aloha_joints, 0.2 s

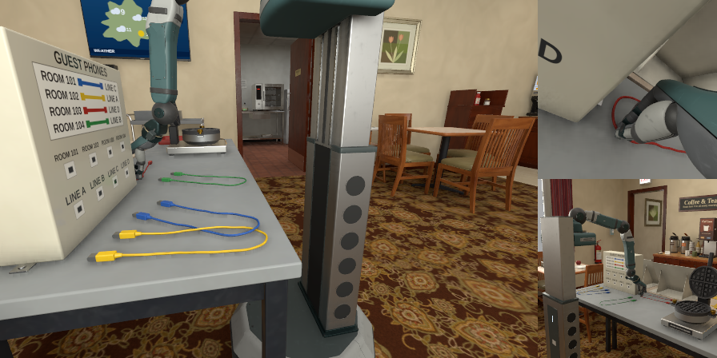R joints 17 95 80 -31 0, 559 -134 795, -1 0 -100, 96 -29 -1, 0, tips 15 43 125, 16 54 126, 6 43 74. Torso joints 937. Base. Camera 296 763 1023, -20 -94 -28, -98 21 0
[0.292, 1.656, 1.389, -0.538, 0.000, 0.00, 0.015, 0.043, 0.125, 0.016, 0.054, 0.126, 0.006, 0.043, 0.074, 0.937, 0.000, 0.000, 0.000]

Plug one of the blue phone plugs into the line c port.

[0.292, 1.664, 1.381, -0.527, -0.001, 0.00, 0.016, 0.049, 0.122, 0.018, 0.044, 0.123, 0.006, 0.043, 0.073, 0.936, 0.000, 0.000, 0.000]
